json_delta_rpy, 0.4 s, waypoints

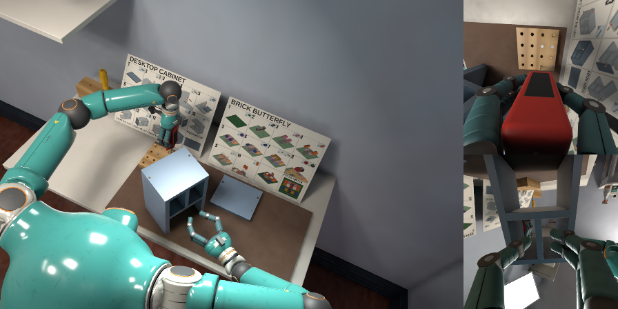R 320 -163 163, 46 89 -1, -89 46 0, 30, tips 0 -24 145, 12 22 146, -12 23 146. L 559 65 191, -2 -1 -100, 100 -2 -2, 35, tips 0 25 145, 12 -27 146, -12 -27 146. Base. Camera -190 -337 1284, 58 12 -80, 38 -91 13

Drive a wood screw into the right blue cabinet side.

{"right": {"position": {"x": 0.6, "y": 0.0, "z": 0.8}, "rotation": {"roll": 0.0, "pitch": 0.1, "yaw": 0.0}, "grip": 0.24, "thumb": {"thumb_x": 0.0, "thumb_y": -0.2, "thumb_z": -0.1}, "index": {"index_x": 0.0, "index_y": 0.5, "index_z": -0.1}, "middle": {"middle_x": 0.0, "middle_y": 0.4, "middle_z": 0.1}}, "left": {"position": {"x": -0.3, "y": 0.8, "z": 55.7}, "rotation": {"roll": 0.1, "pitch": 0.2, "yaw": 0.0}, "grip": 0.16, "thumb": {"thumb_x": 0.0, "thumb_y": -34.0, "thumb_z": -16.0}, "index": {"index_x": 0.0, "index_y": 30.9, "index_z": -11.9}, "middle": {"middle_x": 0.0, "middle_y": 30.9, "middle_z": -11.9}}}
